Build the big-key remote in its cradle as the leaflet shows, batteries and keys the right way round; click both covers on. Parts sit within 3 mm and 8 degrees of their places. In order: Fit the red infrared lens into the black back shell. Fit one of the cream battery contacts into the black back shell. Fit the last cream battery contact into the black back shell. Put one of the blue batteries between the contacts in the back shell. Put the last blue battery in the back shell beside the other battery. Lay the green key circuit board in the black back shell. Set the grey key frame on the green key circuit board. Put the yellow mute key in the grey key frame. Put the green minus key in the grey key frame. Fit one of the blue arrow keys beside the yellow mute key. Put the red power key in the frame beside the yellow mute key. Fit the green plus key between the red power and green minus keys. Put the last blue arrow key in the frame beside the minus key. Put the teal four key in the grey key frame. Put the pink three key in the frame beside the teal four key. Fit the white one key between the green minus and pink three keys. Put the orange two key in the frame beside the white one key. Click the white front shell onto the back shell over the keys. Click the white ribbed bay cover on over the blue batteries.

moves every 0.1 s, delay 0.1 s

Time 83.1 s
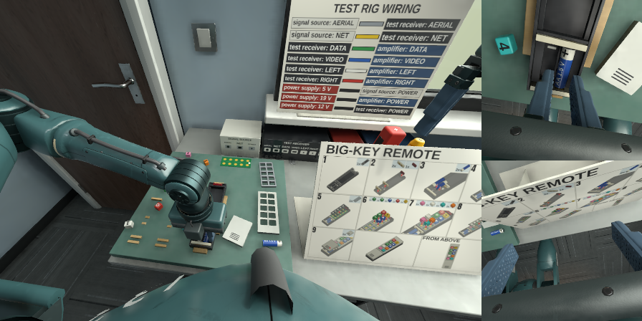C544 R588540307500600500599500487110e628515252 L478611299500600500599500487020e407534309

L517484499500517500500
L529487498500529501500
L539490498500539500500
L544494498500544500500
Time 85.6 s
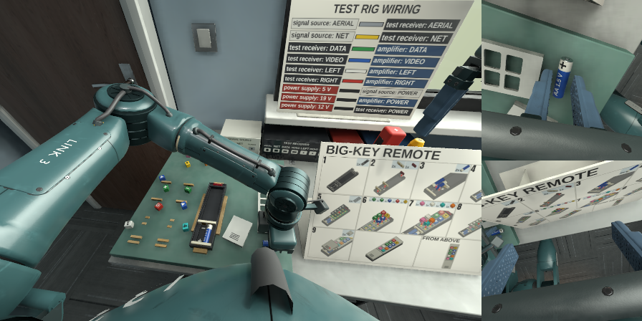C544 R588540307500600500599500487110e628515252 L520614296499600500497500400023e453536319

L500501500
L500500500500500500487
hold
L500500500
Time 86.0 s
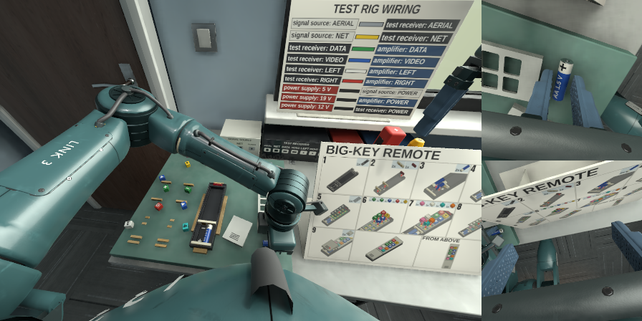C544 R588540307500600500599500487110e628515252 L520615296499600500497500400018e453537319

hold
L500500500500500500495
hold
L500496500
L500489500
L500485500
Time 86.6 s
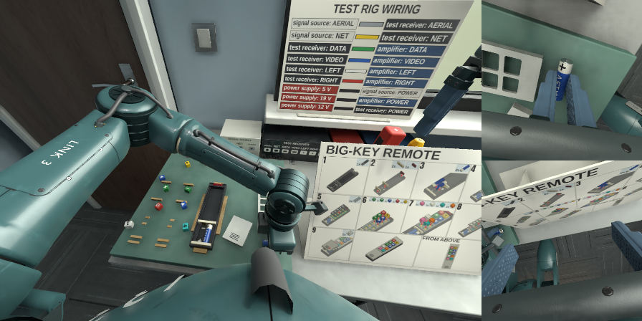C544 R588540307500600500599500487110e628515252 L520614296499600500497500400013e453537319

L500486500
L494487501500506500500
L484487502500517500500
L473487504500527500500e472487500
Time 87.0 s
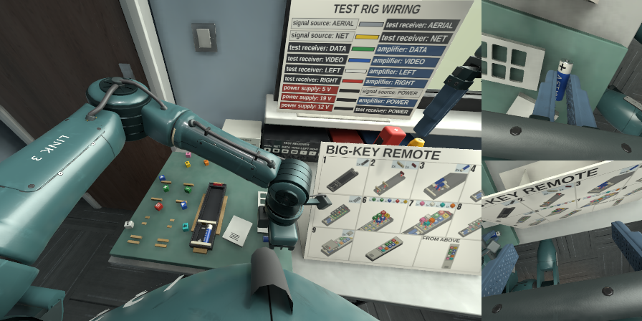C544 R588540307500600500599500487110e628515252 L519608296499600500493500400013e451533319

L464489505500536500500e461486499
L459492506499541500500
L458495506499543500500
L458498506500543501500
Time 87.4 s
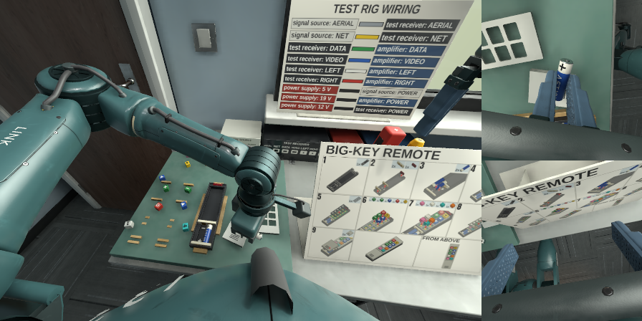C544 R588540308500600500599500487110e628515252 L505604299500600500445500416013e435529318

L458501506501544501500
L458505506500544500500e457498485
L458508506500543500500
L464510505500537500500
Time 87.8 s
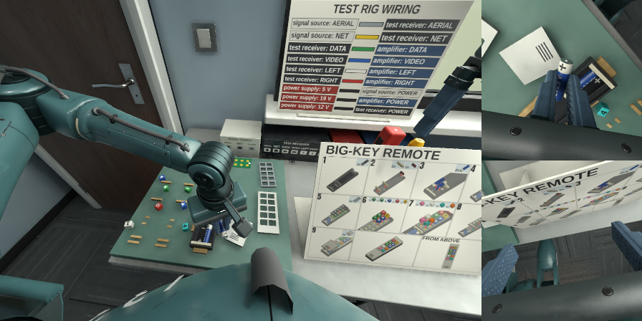C544 R588540307500600500599500487110e628515252 L486604301500600500405500468013e415528313

L474510503500527501500
L485508502500517501500
L493505501500508500500
L497502500500503500500
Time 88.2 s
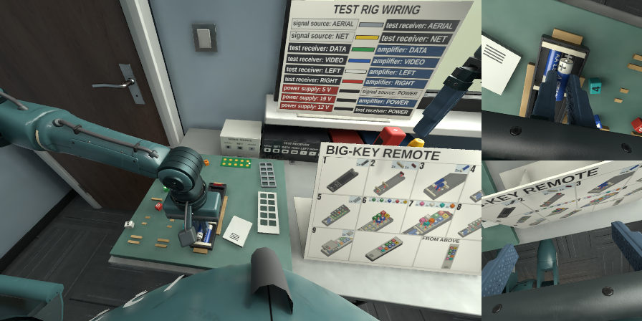C544 R588540307500600500599500487110e628516252 L474608303499600500400499509013e403530307

hold
hold
hold
L501500500
L501501499
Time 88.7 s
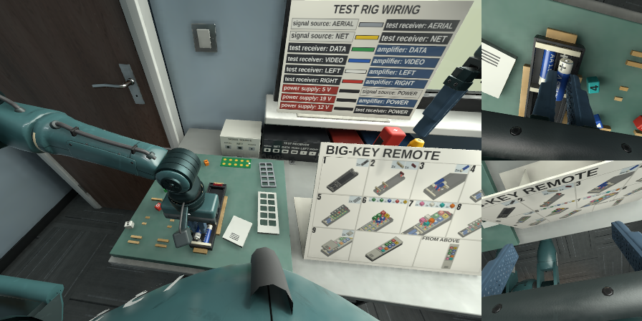C544 R588540307500600500599500487110e628516252 L473609303499600500401499512013e403530306

L501503499
L500504500
L500504500
L500504500
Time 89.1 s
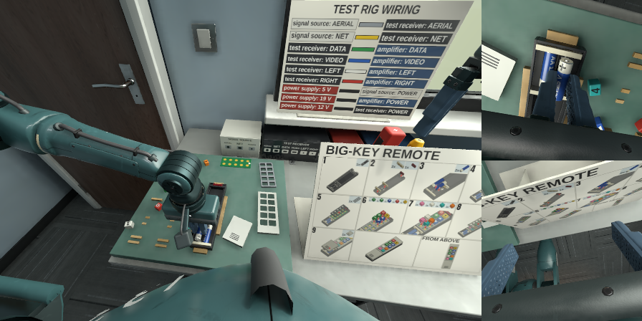C544 R588540307500600500599500487110e628516252 L474610302499600500401499512013e403531307

L500504500
L500505500
L500504500
hold
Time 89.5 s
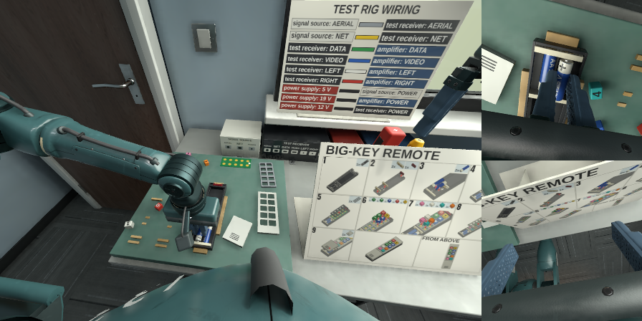C544 R588540307500600500599500487110e628516252 L474612302499600500401499512013e403532307

hold
L500500500500500500510
L500500500500500500507
hold
hold
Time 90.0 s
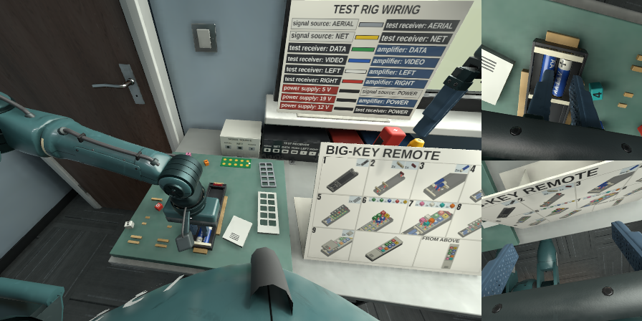C544 R588540307500600500599500487110e628516252 L474612302499600500401499512020e403532307

L500499500
L500492500
L500485502500499500539
L503484514500492500500
L507486528500483500500e506490502
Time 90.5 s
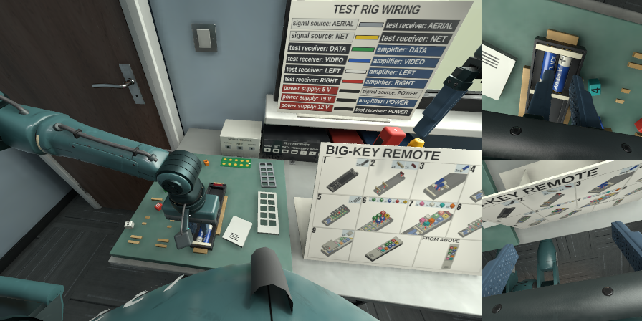C544 R588540308500600500599500487110e628516252 L474608303500600500400500510024e403530307

L511488541500474500500
L513489550500468500500
L514492553500466500500
L514495553501466500500e522499511
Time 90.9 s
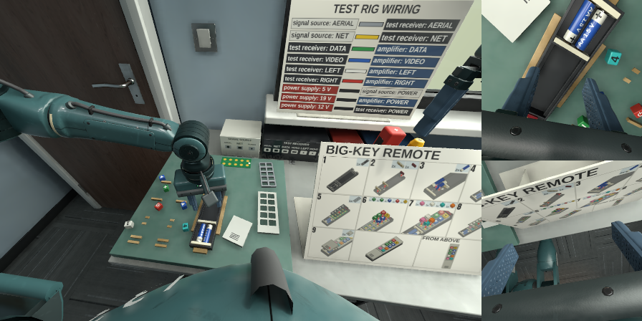C544 R588540308500600500599500487110e628515252 L478603319499600500403499475056e407528309

L514498553501466500500e524500511
L514500554501465500500e528503512
L514503553500466500500e532505512
L514505553501466500500
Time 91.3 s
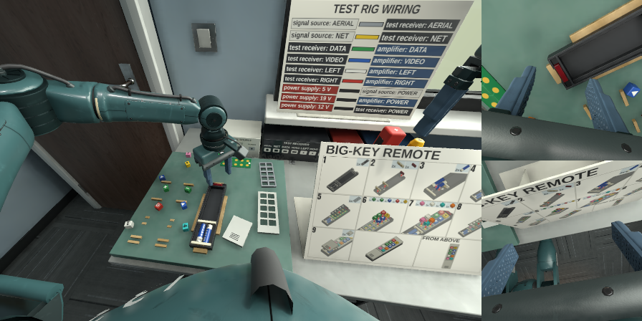C544 R588540307500600500599500487110e628515252 L485602346499600500434499425059e422529315

L513508554501466500500
L513510551501467500500
L510512541501474500500
L507511527501484500500
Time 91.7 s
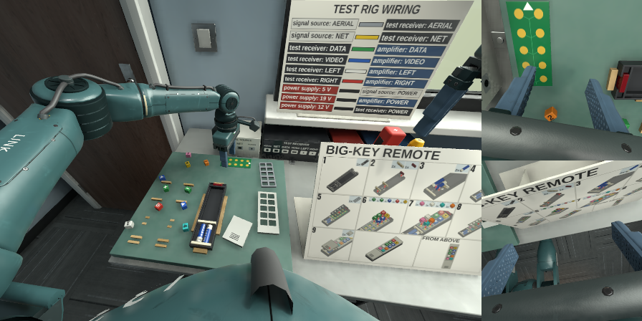C544 R588540307500600500599500487110e628515252 L490605366499600499474499404059e435534318

L503507515501491500500
L501503505
L500501502501499500500
L500501500501500500500
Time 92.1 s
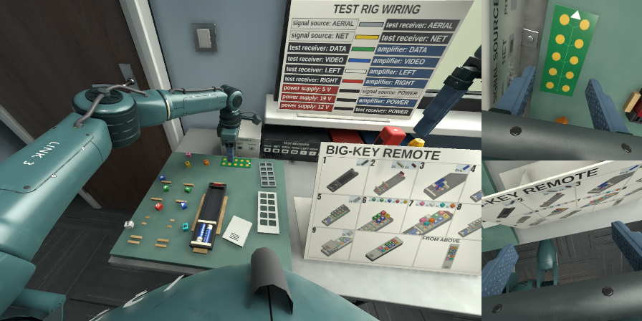C544 R588540307500600500599500487110e628515252 L492608374499600499490499401059e443538319

hold
L500500500
hold
L500499499
L500499499499499500500
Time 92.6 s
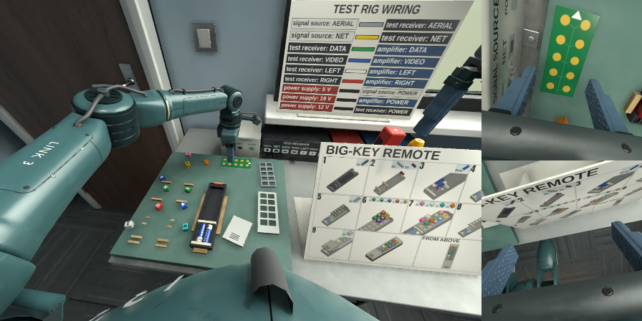C544 R588540308500600500599500487110e628515252 L492608374499600500490500401059e443538319

hold
hold
L500500499
hold
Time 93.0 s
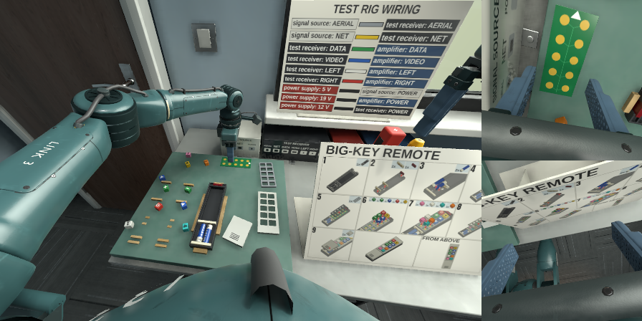C544 R588540307500600500599500487110e628515252 L492608374499600499491499400059e443538319

hold
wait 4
L500501500500501500500
hold
hold
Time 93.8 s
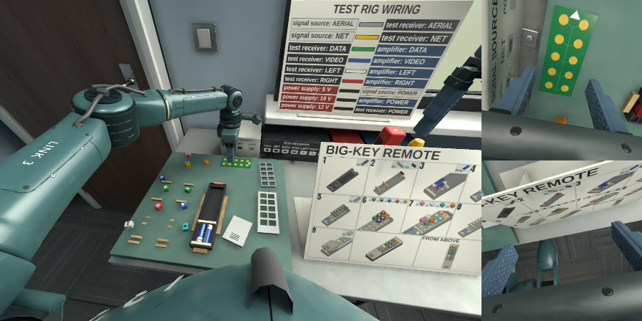C544 R588540307500600500599500487110e628515252 L492608373499600499490499400059e443538319

hold
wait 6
L500509500
L500517500e502506499
L500519500e504507500
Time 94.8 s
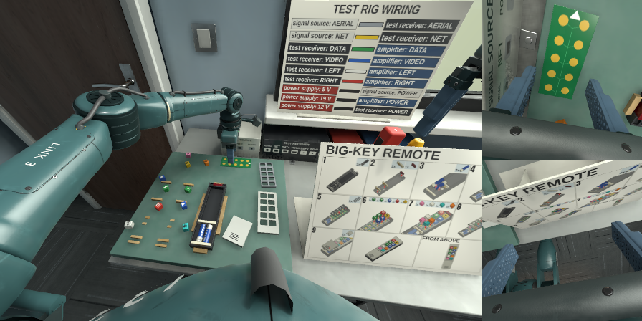C544 R588540308500600500599500487110e628515252 L492611373499600499490499401059e443539319

L500516500
L500512500
L500506500
L500502500
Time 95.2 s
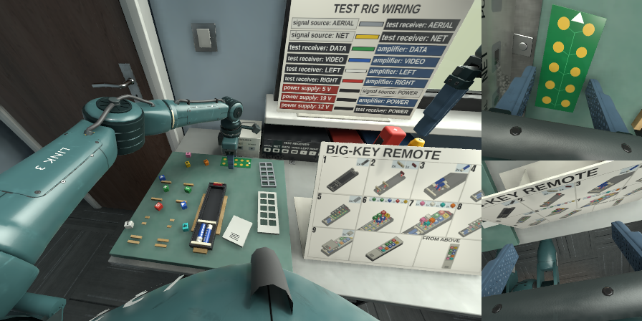C544 R588540307500600500599500487110e628515252 L492617373499600499490499401059e444542319

L500501500500500500487
hold
hold
L500501499500500500493
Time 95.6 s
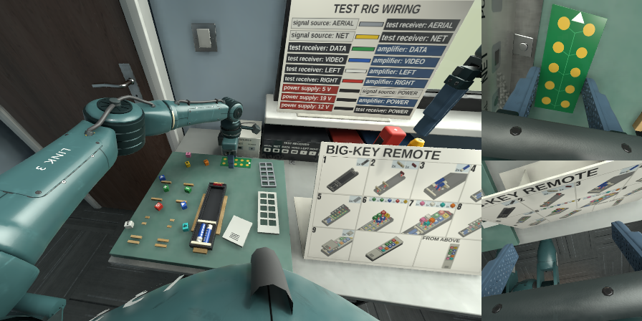C544 R588540308500600500599500487110e628515252 L492617373499600500490499401050e444542319

L500500499
L500493500
L500486500
L500484500
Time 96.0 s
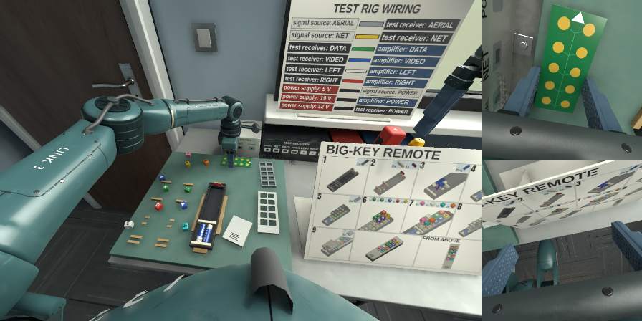C544 R588540307500600500599500487110e628515252 L492615373499600500490500401050e444542319

L499486498500499500500
L497486489500490500500
L494485477500479500500e475480498
L490486465500469500500
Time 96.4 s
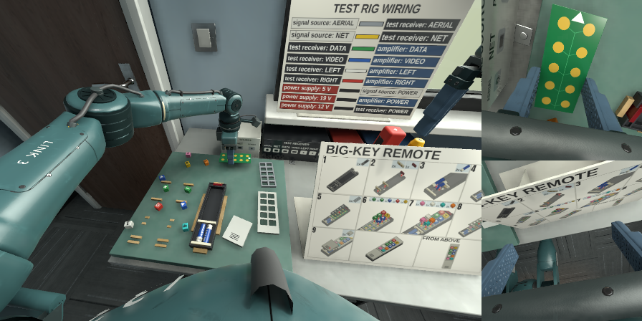C544 R588540307500600500599500487110e628515252 L491608370499600500501500400050e440538319

L488489457499463500500
L487493454499460500500
L488496454499460500500e472484491
L488500453499460500500
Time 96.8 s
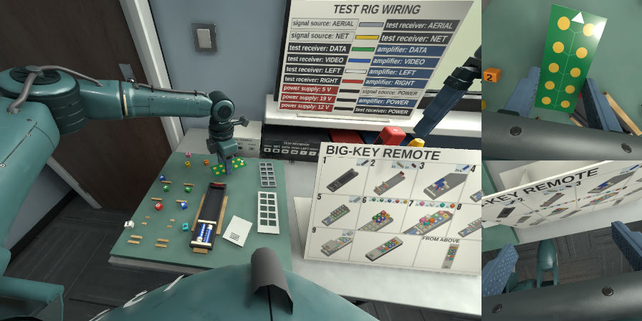C544 R588540307500600500599500487110e628516252 L486604351499600500554501416050e425529316

L488503452499459500500
L487508453499460500500
L488510456499461500500e484495492
L491512465499469500500
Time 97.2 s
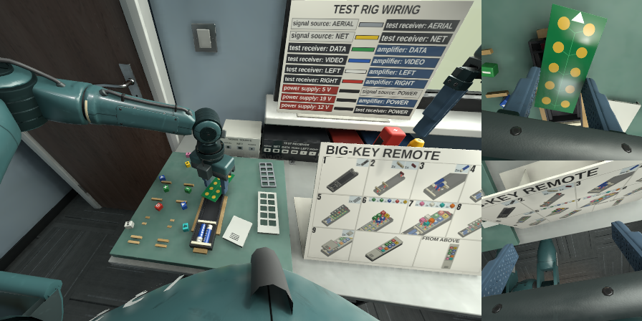C544 R588540307500600500599500487110e628516252 L480607329500600500595500468050e413524311

L494511477500479500500
L497507488500489501500
L499503495499496500500
L500501498499499500500
